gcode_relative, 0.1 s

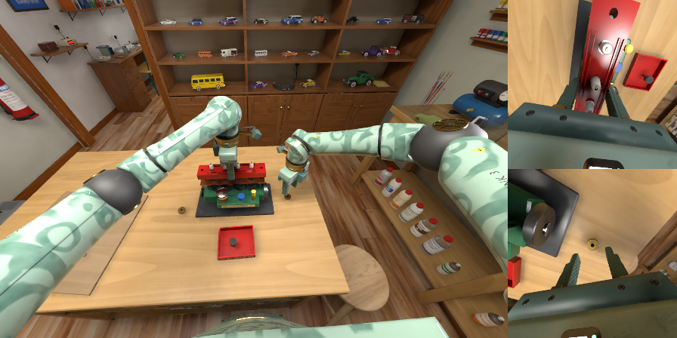R 521 -170 70, -1 0 -100, 63 -78 0, 47. L 532 43 173, 0 1 -100, -100 2 0, 48. Base. Camera 129 -5 592, 69 -5 -72, -7 -100 0

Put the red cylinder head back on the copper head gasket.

T2 G91 G1 X1.1 Y-0.1 Z-1.4 A0.0 B0.0 C0.0 S37.6
